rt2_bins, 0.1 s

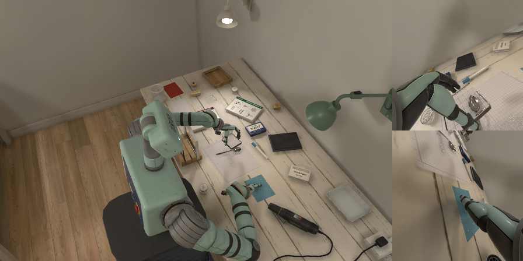R 440 -13 -10, 11 -19 -97, 86 51 0, 25, tips 47 87 62, 22 121 81, 3 129 86. L 505 297 80, 9 -34 -94, -99 -12 -5, 66, tips 13 8 104, 17 -72 105, 3 -71 106. Base. Camera -72 -748 1462, 23 64 -74, 92 -40 -6

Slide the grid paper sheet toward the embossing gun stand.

0 128 128 128 128 128 128 174 128 128 128 128 128 128 128 128 128 128 128 128 128 128 128 93 128 128 128 128 128 128 128 128 128 128 128 128
